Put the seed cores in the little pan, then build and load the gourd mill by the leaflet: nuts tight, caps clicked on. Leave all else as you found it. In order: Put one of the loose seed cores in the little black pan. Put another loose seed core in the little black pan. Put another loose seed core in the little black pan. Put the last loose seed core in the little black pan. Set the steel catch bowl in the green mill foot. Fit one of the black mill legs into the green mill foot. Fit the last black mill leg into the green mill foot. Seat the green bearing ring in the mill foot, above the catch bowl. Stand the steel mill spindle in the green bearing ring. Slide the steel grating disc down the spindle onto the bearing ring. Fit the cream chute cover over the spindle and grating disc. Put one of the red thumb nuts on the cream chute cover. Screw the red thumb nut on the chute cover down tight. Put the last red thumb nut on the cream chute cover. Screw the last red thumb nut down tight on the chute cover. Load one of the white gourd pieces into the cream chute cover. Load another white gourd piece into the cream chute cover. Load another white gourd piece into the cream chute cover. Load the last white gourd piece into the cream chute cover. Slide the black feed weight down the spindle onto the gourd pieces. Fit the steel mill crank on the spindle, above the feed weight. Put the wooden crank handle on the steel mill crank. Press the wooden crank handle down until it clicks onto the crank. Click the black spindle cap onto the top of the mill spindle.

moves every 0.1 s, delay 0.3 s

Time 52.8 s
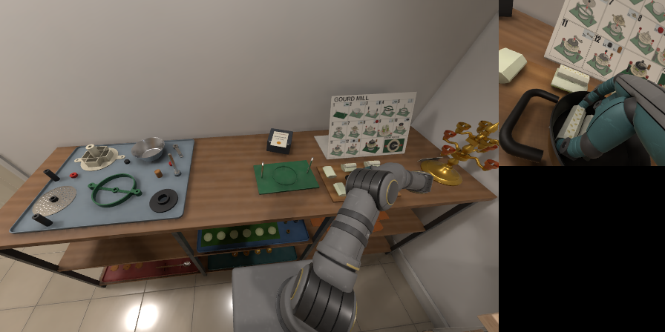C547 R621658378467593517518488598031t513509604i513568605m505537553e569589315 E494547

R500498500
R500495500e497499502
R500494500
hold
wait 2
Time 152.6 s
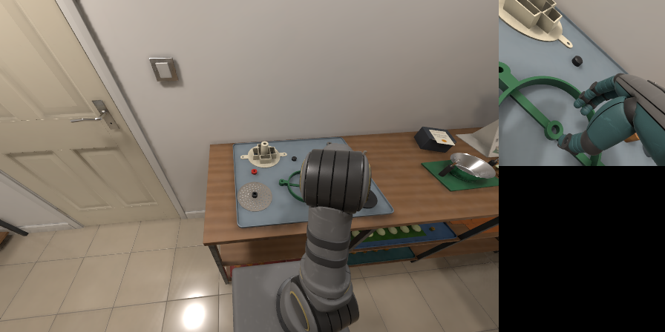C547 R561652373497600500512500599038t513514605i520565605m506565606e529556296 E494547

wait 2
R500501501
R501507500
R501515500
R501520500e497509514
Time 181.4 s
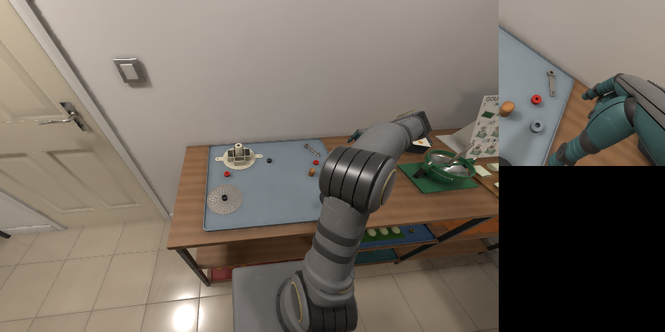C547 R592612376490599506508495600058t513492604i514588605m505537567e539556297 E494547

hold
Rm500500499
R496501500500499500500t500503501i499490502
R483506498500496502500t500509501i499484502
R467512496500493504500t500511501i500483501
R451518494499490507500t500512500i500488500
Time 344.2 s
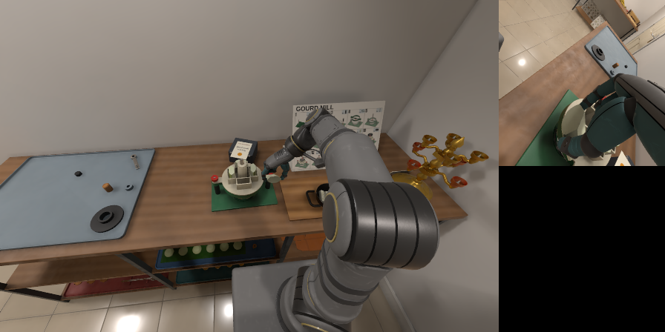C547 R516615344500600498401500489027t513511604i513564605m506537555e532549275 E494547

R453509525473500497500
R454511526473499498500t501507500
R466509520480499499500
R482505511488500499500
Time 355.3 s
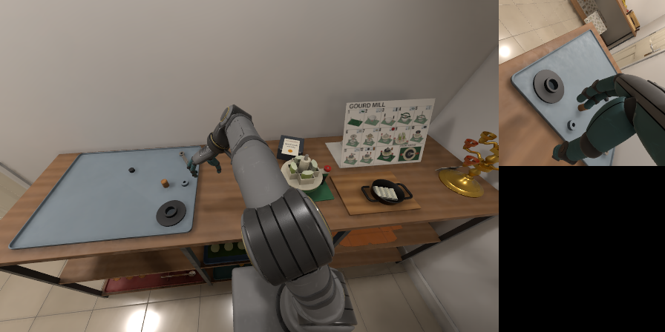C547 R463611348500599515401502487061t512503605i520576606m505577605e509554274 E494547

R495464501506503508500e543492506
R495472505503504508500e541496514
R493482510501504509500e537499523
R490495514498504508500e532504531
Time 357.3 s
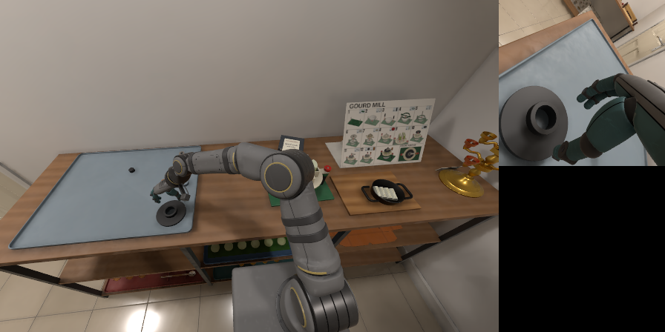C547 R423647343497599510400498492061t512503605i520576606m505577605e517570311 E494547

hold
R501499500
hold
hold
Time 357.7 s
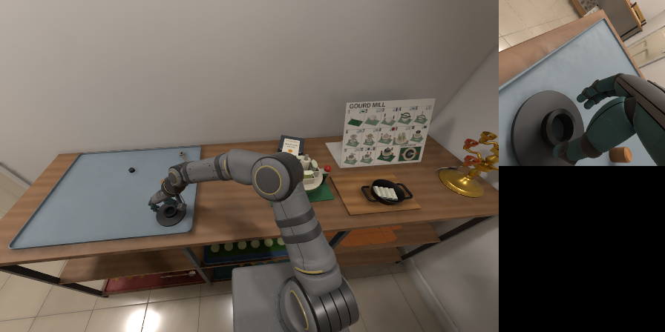C547 R421653340499599510401500490061t512503605i520576606m505577605e513573312 E494547

R501506501
R501513502
R501518502
R501517502t500501500i500498500m500497500
R501512501t500503500i500496500m500495500
R501507501i500496500
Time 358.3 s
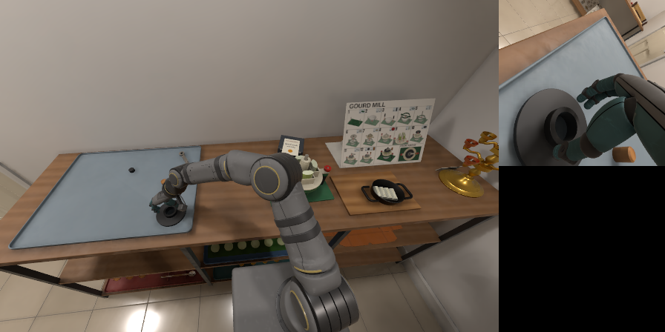C547 R421656340499599510401500490061t512503605i520576606m505577605e512574313 E494547

Rt500503500i500496500m500495500
Rt500503500i500496500m500495500
Rt500503500i500496500m500495500
Rt500503500i500496500m500495500
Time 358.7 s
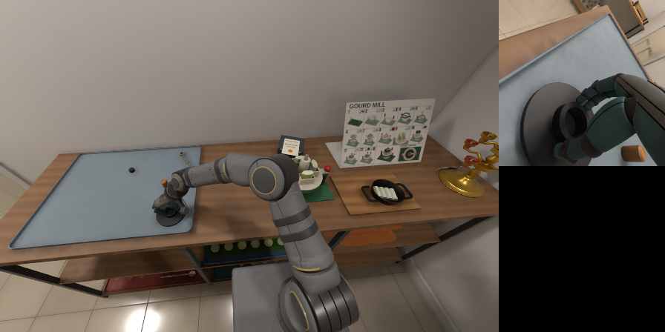C547 R421660340499599510401500490055t513505605i520573606m505572605e511576314 E494547

Rt500504500i500495500m500495500
Ri500495500m501500500
R501499500t500499500i500498500
R501498501t501507500i500497500m500495499
Rt501516498i499493499m499490498
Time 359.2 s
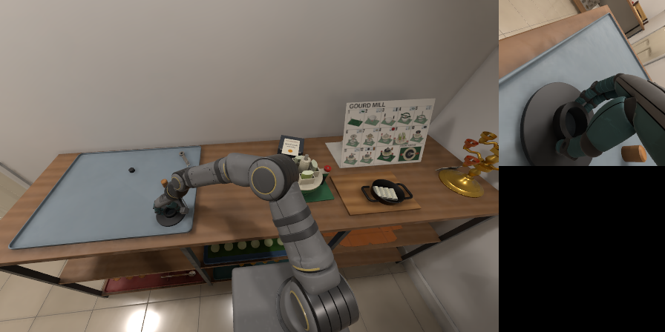C547 R421660340499599510401500490046t513509605i520567606m506567606e511576314 E494547

Rt502523496i499489498m499488497
Rt501521496
Rt501523495i499488498m500487496
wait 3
R501498500
R501497500
hold
hold
R502484500t500517498i499491499m499490498
R505470501500501500500t500519497i499490499m499489498
R516454505500503500500t501521496i499489498m500488497
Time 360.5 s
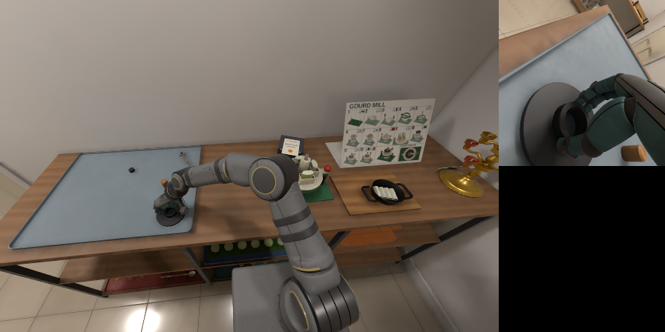C547 R421660340499599510401500490042t513511605i521566605m506566605e511576314 E494547

R529445508500505500500t501523495m500487496
R538441510500506500500i498489498
R543441510500507500500
R544443510500507500500
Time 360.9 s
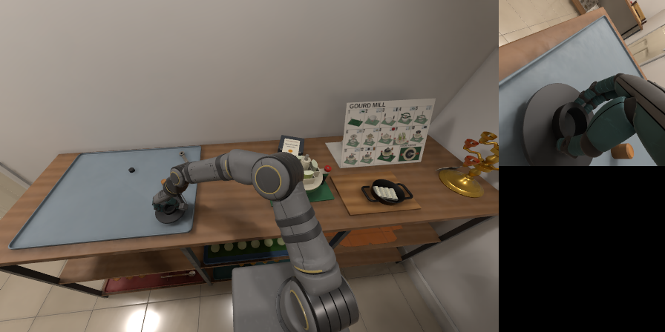C547 R423652341499599510400500491042t513510605i521565605m505566606e514572312 E494547

R544443510500508500500
R544444511500508500500
R546445511500508500500
R549448512500508499500
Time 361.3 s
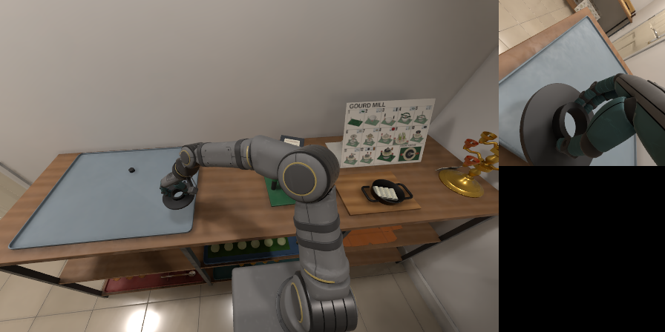C547 R436633344500599511400500499042t513510604i520565605m505565605e526561303 E494547

R553454513499509499500
R559465515499510500500
R564477516499511500500
R568488517500511500500
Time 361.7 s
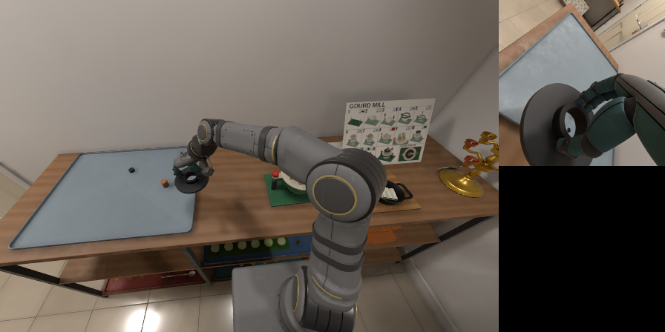C547 R452614348501599511400500509042t513510604i520565605m505565605e533553290 E494547

R569494517500512500500
R570498518500512500500
R570498518500512500500
R570498517499512499500
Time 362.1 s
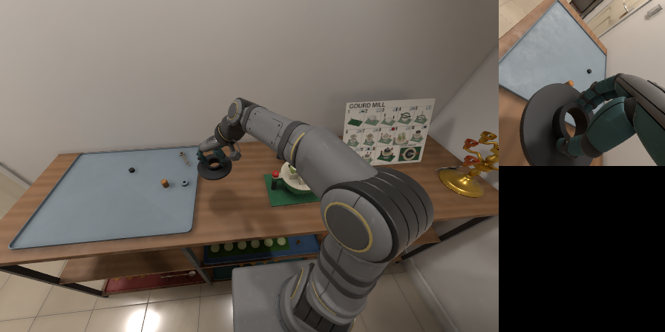C547 R472605354502599510402500521042t513510604i520565605m505565605e533549277 E494547

R569498517499512499500
R569498517499512499500
R569498518500512500500
R569498517500512500500
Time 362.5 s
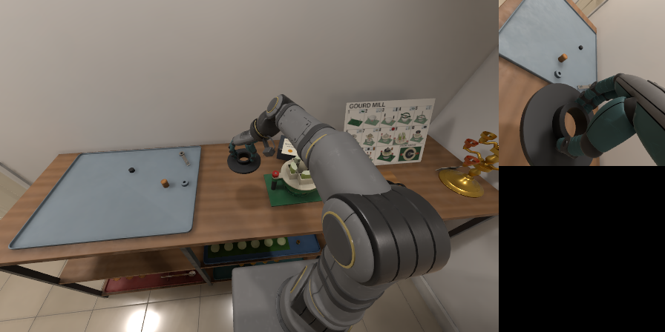C547 R496605360503599510406499535042t513510604i520565605m505565605e532549272 E494547

R569499517500512500500t500523496
R569500517500512499500
R567502517500512499500
R560505515500510499500
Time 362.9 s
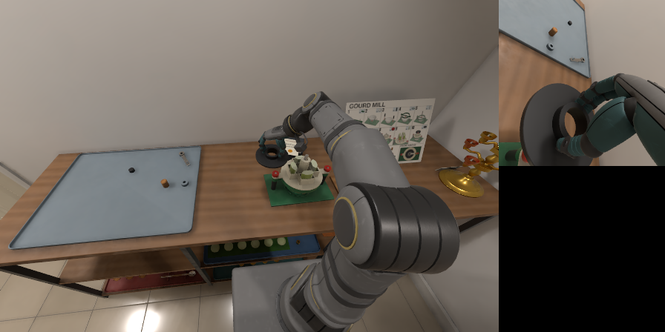C547 R520605366504600509412500548042t513510604i520565605m505565605e536549275 E494547

R550507512500509500500
R532506508e517504507
Re510502502
hold
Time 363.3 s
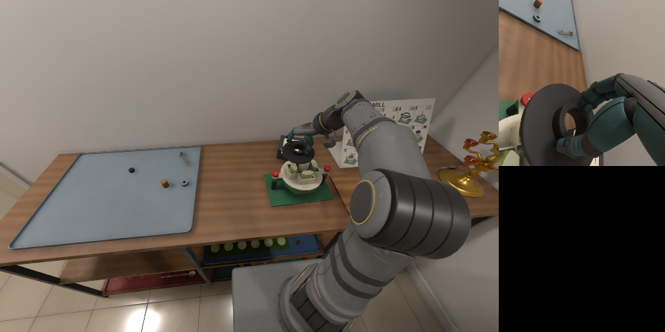C547 R543606371506600508420500559042t513510605i520565605m505565605e543550280 E494547

hold
hold
hold
hold
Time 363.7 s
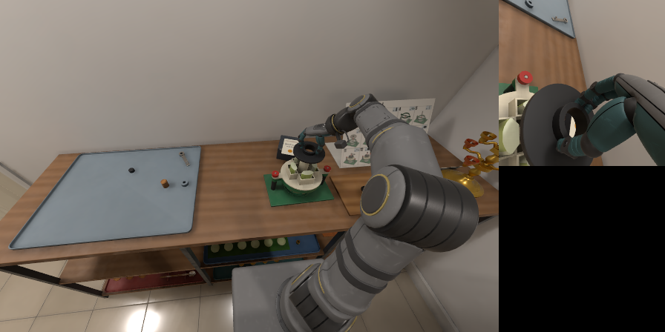C547 R551609373506600508422500563042t513510605i520565605m505565605e548552282 E494547

hold
R499499499
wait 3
R499499500
R499501500
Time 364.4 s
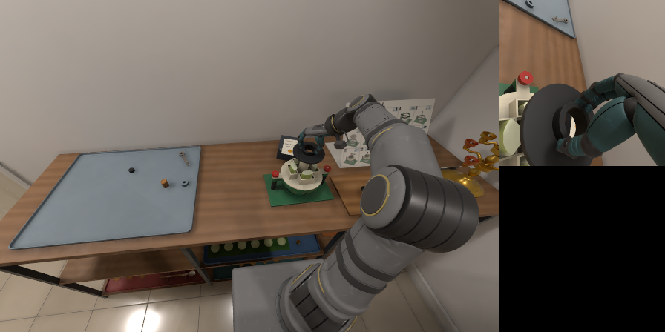C547 R551609373506600508422500563042t513510605i520565605m505565605e548552281 E494547

R499509500
R499516500
R500518500
R500516500
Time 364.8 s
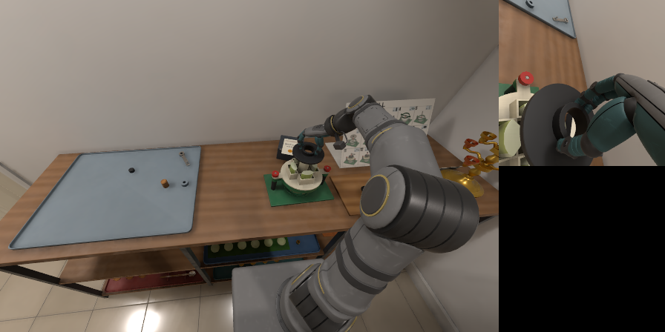C547 R550610373506600508422500563042t513510605i520565605m505565605e548552281 E494547

R500512500
R500510500
hold
hold
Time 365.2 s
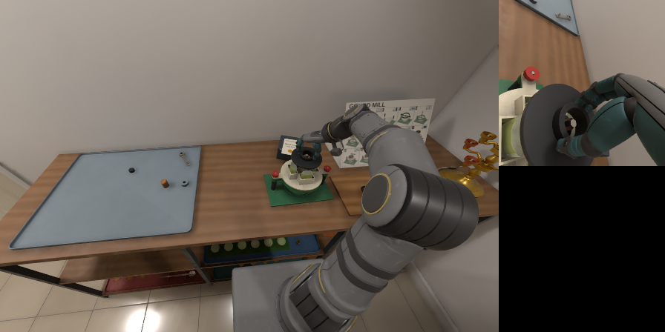C547 R550616373506600508422500563042t513510605i520565605m505565605e549552282 E494547

hold
hold
R500504499
R500510499500500501500
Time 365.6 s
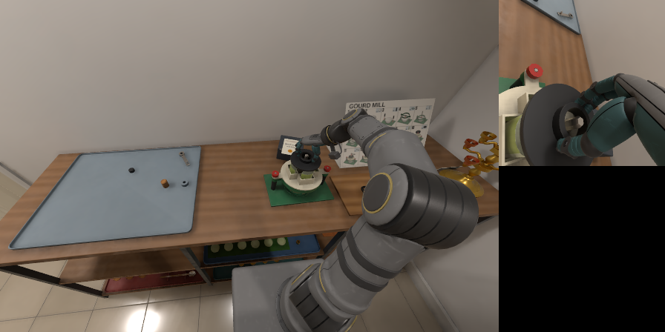C547 R550618373506600508422500563042t513510605i520565605m505565605e549552283 E494547

R500514499
R500514500
R500509500
hold
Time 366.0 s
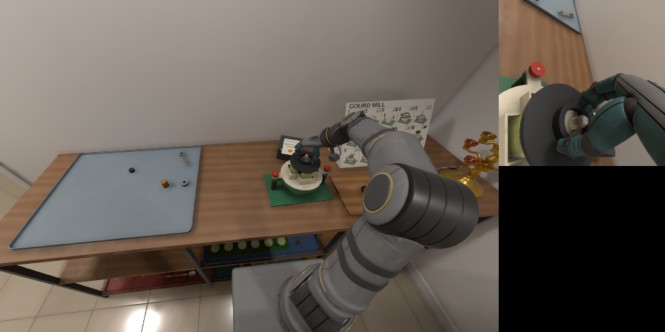C547 R550621373506600508422500563042t513510605i520565605m505565605e550552283 E494547

R500499500499500500500
hold
hold
hold
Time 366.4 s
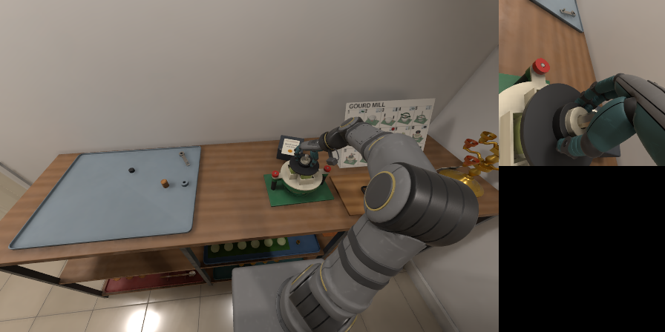C547 R550624373505600508422499563042t512510605i520565605m505565605e551553284 E494547

R501500500t500518497i499492499m500491498
R501499500t500506500i500497500m500497500
Rt500499500i500501500m500501500
Rt500499500i500501500m500501500
Rt500498500i500502500m500502500
R500499500t500498500i500502500m500502500
Rt500495500i500506500m500506500
Rt500495500i500508500m500507500
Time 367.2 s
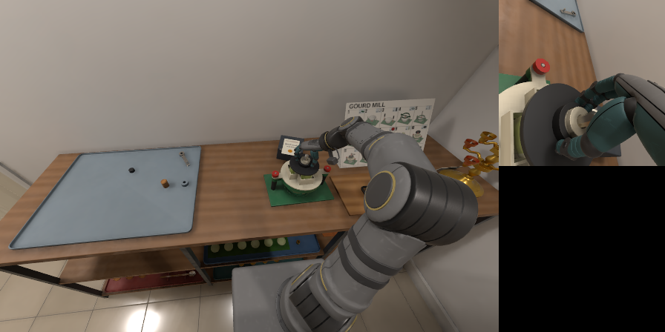C547 R550624373505600507422500563047t512508605i520568605m505568606e551553284 E494547

Ri500506500
Rt500499500
R500495500
R499483499
R499470499t500504500i500496500m500495500
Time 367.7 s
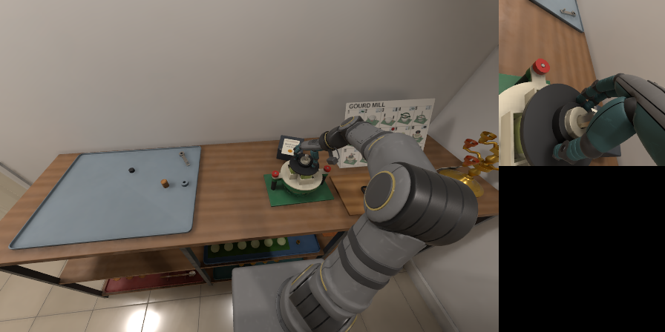C547 R550624373505600507422500563059t512503605i520575606m505575606e551553284 E494547

R498459500500501500500t500509500
R494460509499506501500t500504500i500496500
R485473525498514502500t500503500i500496500m500495500
R478490540497521503500t500503500i500496500
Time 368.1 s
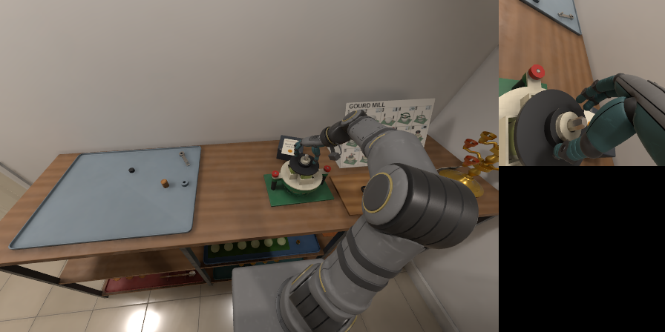C547 R550617373505600507422500563055t512505605i520573606m505573606e549552283 E494547

R475505548497525504500t500501500i500499500m500498499
R477515546497524504500t501509499i499496499m500496498
R481521538498520504500t500502500i500498500m500499500
R486520527500514502500t500507499i499496499m500496499
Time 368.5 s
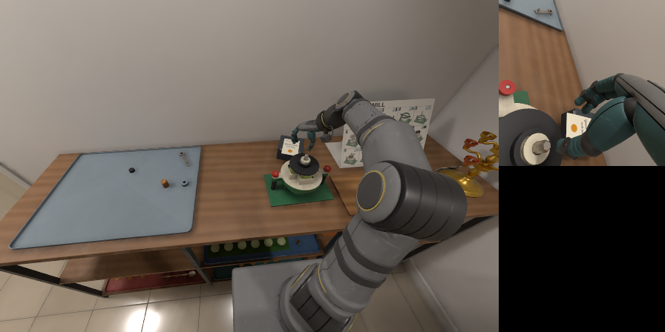C547 R545609381504600503434500575045t512510605i520568606m505567606e548553285 E494547

R492514515t500498500i500500501m500501500
R497506506501503500500t500498500m500501500
Ri500501500
hold
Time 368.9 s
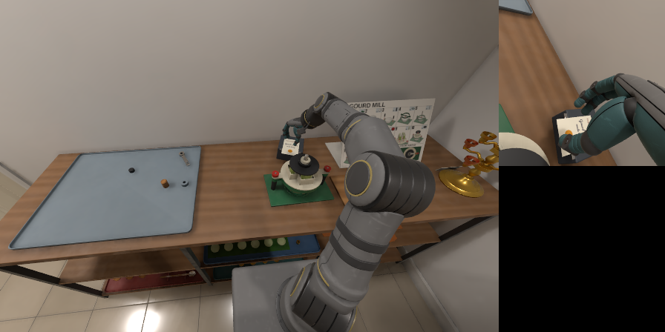C547 R538615393500600500453500588037t513515604i520565605m505564605e549556294 E494547

hold
B500502500
B500508500
B500517500
B500527500
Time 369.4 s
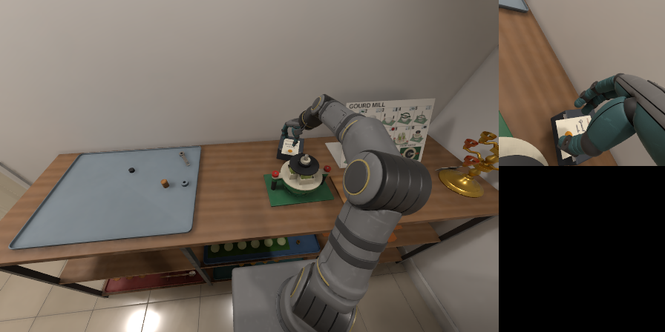C547 R538616394500600501454500589040t513513604i520566605m505566605e549557295 E494547

B500537500
B500546500
B500553500
B500559500
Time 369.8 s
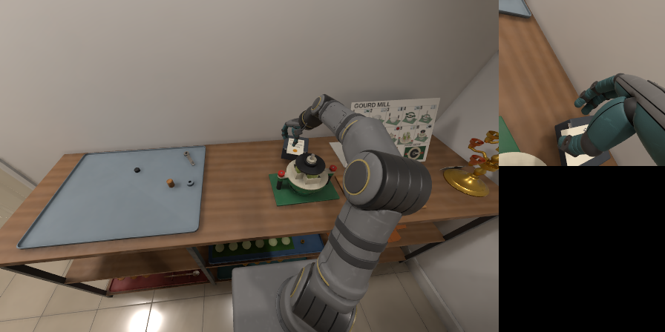C547 R538616394500600501454499589041t513513604i520566605m505566605e550557295 E494547

B501565500
B501569499
R499500500 B500571499
B500572500
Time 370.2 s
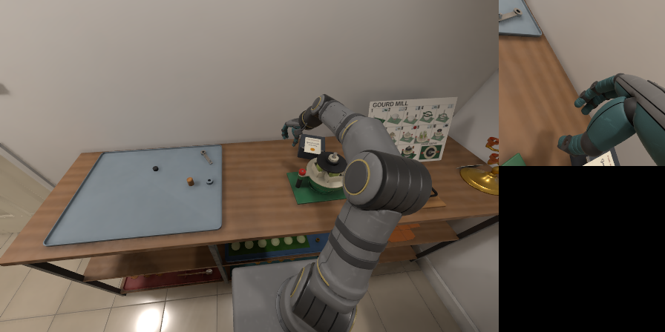C547 R538616394500600501454499589041t513513604i520566605m505566605e552557295 E494547

B500572500
B501570500
B500566500
B500561500
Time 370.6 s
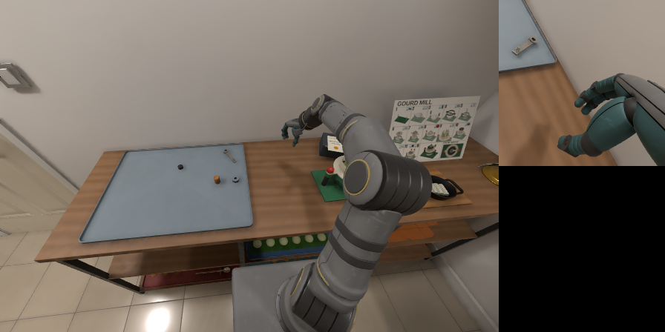C547 R538616394500600501454499589041t513513604i520566605m505566605e552557295 E494547

B500556500
B500549500
B500541500
B500531500
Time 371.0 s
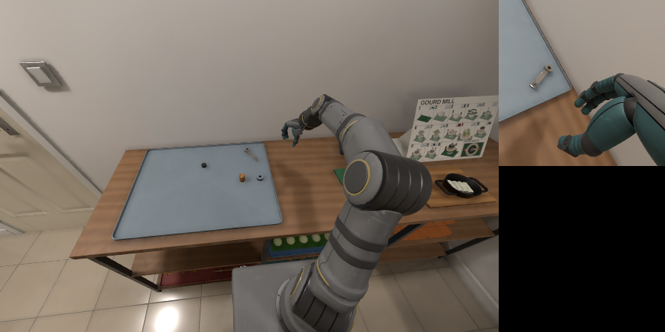C547 R538616394501600501454500589041t513513604i520566605m505566605e552557295 E494547

B500522500
B500512500
hold
hold
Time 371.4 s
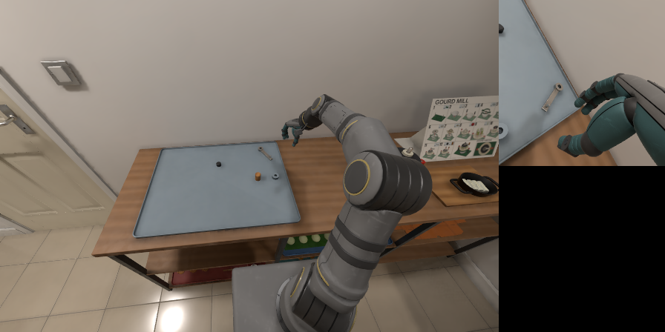C547 R538616394501600501454500589041t513513604i520566605m505566605e551557295 E494547

hold
hold
R495509510500505501500
R490519520499511502500
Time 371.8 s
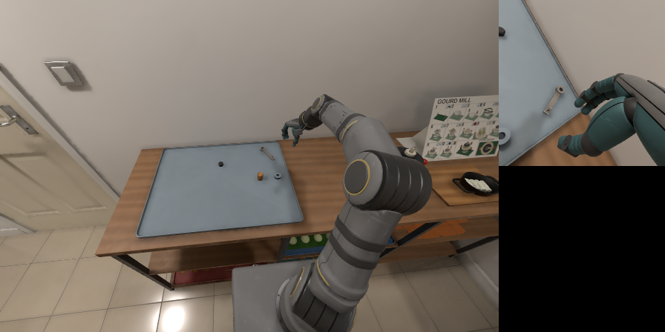C547 R538616394500600501454500589041t513513604i520566605m505566605e549557295 E494547

R484531532498517504500
R480537539498521504500
R478541543499523505500
R477542545500524504500
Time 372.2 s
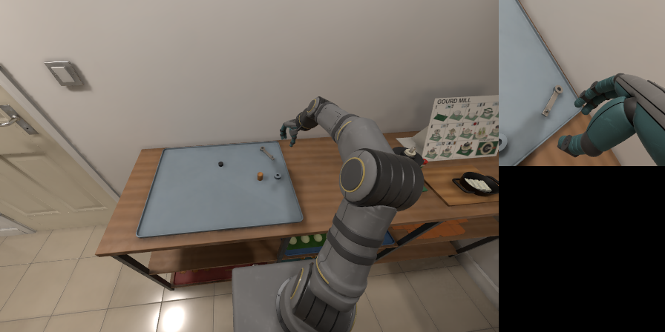C547 R536620398499600500461500592041t513513604i520566605m505566605e548558297 E494547

R477543545500524505500
R477543544500524505500
R477543544501524505500
R478542543501524504500
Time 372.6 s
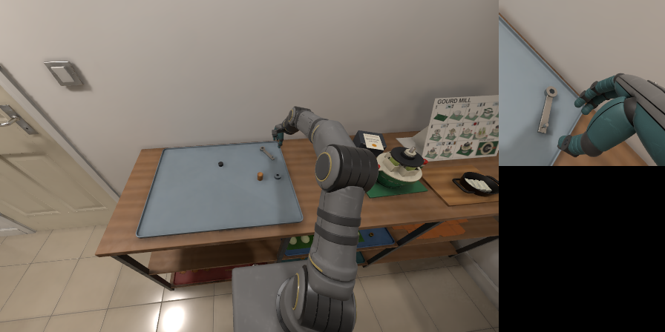C547 R528634413493600499486500599041t513513604i520566605m505566605e543566310 E494547

R480537539502521504500
R483531533502518503500
R489520520502511502500
R494510510
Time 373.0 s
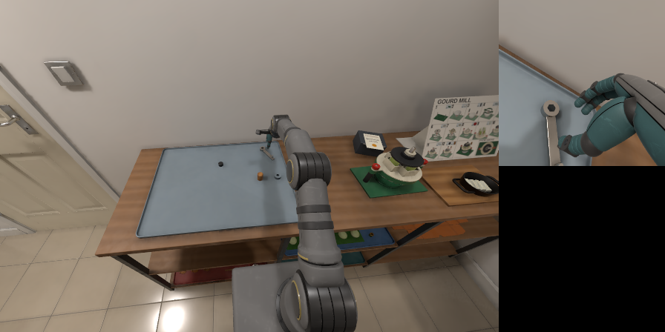C547 R520648428487599501515501599041t513513604i520566605m505566605e533582323 E494547

R499502503501502500500
hold
hold
R500507500
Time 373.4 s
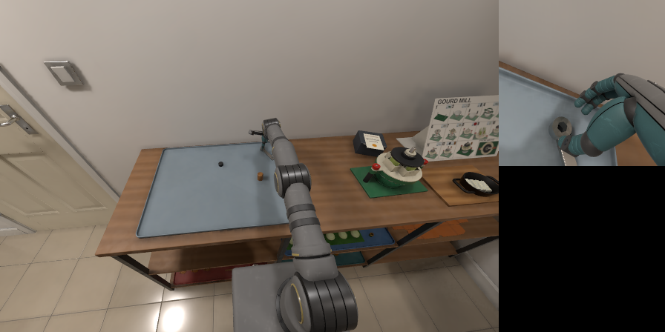C547 R517655434485599504527500596041t513513604i520566605m505566605e527599329 E494547

R499514499
R498520499
R498519500t500503500i500498500m500498500
R499514500t500505500i500495500m500495500
